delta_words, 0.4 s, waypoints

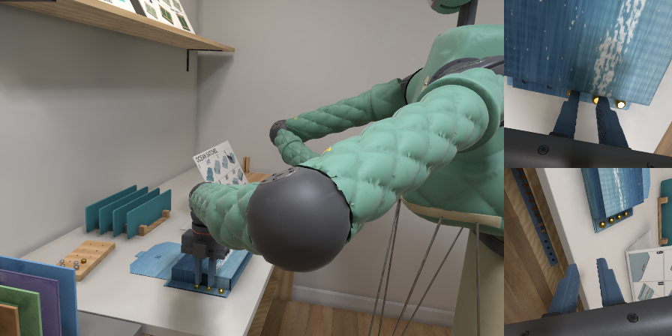R 144 433 1100, -68 71 18, -68 -71 18, 24. L -92 485 873, 0 100 0, 97 0 -25, 23. Base. Camera 517, 1 22 98, 100 -5 0

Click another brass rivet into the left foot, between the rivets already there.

R right 0 L left 3 down 15 away 2 tipaway 0 B500500500
